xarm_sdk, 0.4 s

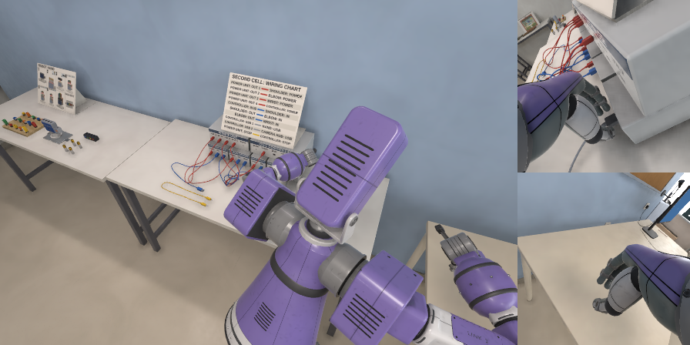R 467 -307 192, 7 6 -100, 78 -62 2, 25, tips 15 27 124, 24 67 125, 7 66 125, -10 41 66. L 500 474 51, 13 4 -99, 35 -94 1, 28, tips 15 -25 124, 23 -68 126, 7 -68 125, -10 -41 65. Base. Camera -326 -222 1113, 48 54 -69, 73 -69 -3
right.set_servo_cartesian([467.1, -306.7, 192.4, 178.8, -5.3, 51.7])
right.set_gripper_position(222)
right.move_thumb(14.9, 26.6, 124.2)
right.move_index(23.5, 66.8, 125.5)
right.move_middle(6.6, 66.4, 125.0)
right.move_ring(-9.9, 40.5, 65.8)
left.set_servo_cartesian([500.1, 473.8, 50.8, 179.4, -7.7, 20.5])
left.set_gripper_position(246)
left.move_thumb(14.9, -25.1, 124.4)
left.move_index(23.1, -68.0, 125.8)
left.move_middle(6.7, -67.8, 125.4)
left.move_ring(-9.8, -40.6, 64.9)
base.move(0.0, 0.0, 0.0)

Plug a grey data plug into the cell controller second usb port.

right.set_servo_cartesian([466.7, -306.7, 192.2, 178.8, -5.3, 51.7])
right.set_gripper_position(227)
right.move_thumb(15.1, 26.1, 124.2)
right.move_index(23.6, 66.3, 125.5)
left.set_servo_cartesian([503.9, 403.4, 94.4, 180.1, -6.8, 11.8])
left.set_gripper_position(245)
left.move_thumb(15.0, -25.2, 124.4)
left.move_index(23.1, -68.4, 125.7)
left.move_middle(5.9, -67.7, 125.4)
left.move_ring(-9.8, -40.7, 65.0)
